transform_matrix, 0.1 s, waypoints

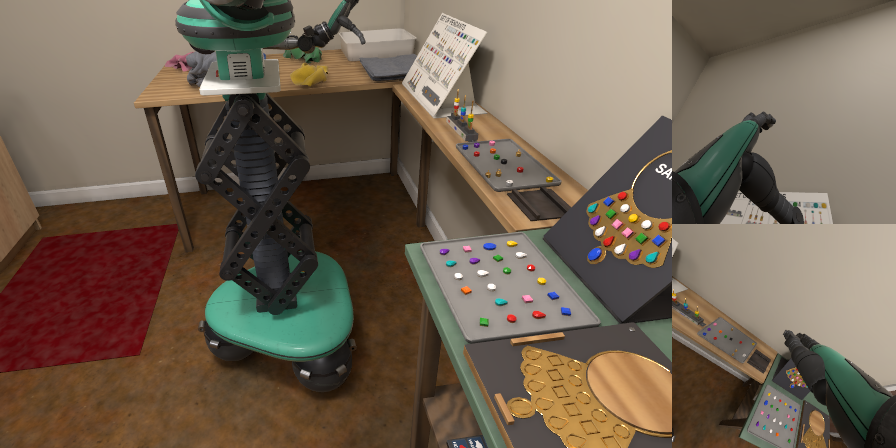R 341 -376 1264, 0 0 -100, 100 0 0, 30, tips 55 104 74, 27 143 97, 5 153 102, -18 145 97, -40 123 85. L 362 257 1129, 94 -31 -9, -21 -36 -91, 96, tips 15 36 106, 22 -130 107, 3 -130 108, -13 -131 105, -31 -125 83. Base. Camera 77 -1204 1334, 8 83 -55, 99 -13 -4
right matrix: -0.001 1.000 -0.001 0.341 1.000 0.001 0.003 -0.376 0.003 -0.001 -1.000 1.264; gripper: 0.030; thumb: 0.055 0.104 0.074; index: 0.027 0.143 0.097; middle: 0.005 0.153 0.102; ring: -0.018 0.145 0.097; little: -0.040 0.123 0.085
left matrix: -0.253 -0.208 0.945 0.362 -0.878 -0.361 -0.315 0.257 0.407 -0.909 -0.091 1.129; gripper: 0.096; thumb: 0.015 0.036 0.106; index: 0.022 -0.130 0.107; middle: 0.003 -0.130 0.108; ring: -0.013 -0.131 0.105; little: -0.031 -0.125 0.083
base: 0.000 0.000 0.000

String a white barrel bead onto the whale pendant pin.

right matrix: 0.000 1.000 0.000 0.341 1.000 0.000 0.000 -0.377 0.000 0.000 -1.000 1.263; gripper: 0.029; middle: 0.005 0.154 0.101; ring: -0.018 0.144 0.098; little: -0.040 0.124 0.084
left matrix: -0.253 -0.209 0.945 0.363 -0.878 -0.360 -0.315 0.256 0.406 -0.909 -0.092 1.128; thumb: 0.016 0.036 0.107; index: 0.000 -0.126 0.104; middle: 0.025 -0.127 0.107
base: 0.011 -0.024 -0.093
